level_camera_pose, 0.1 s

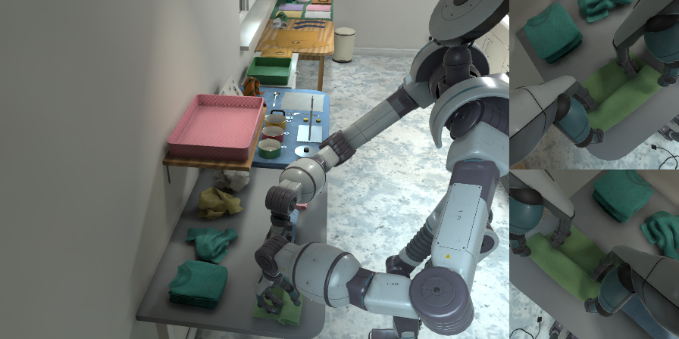R 111 1103 1057, 58 81 -9, -81 58 -5, 53, tips 21 25 153, 30 91 155, 5 106 156. L 88 1104 896, 58 81 -9, 77 -58 -28, 53, tips 22 -25 153, 30 -91 155, 5 -106 156. Base. Camera 1892, -1 56 83, 100 1 0
R528776514558581491419558495053t500500500i500500500m500500500 L522776474558581491577442472053t500500500i500500500m500500500 B500500500

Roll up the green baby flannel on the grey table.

R526776515548587493412548495054i500501500m500502501 L520777474548587493583452471058m499490501
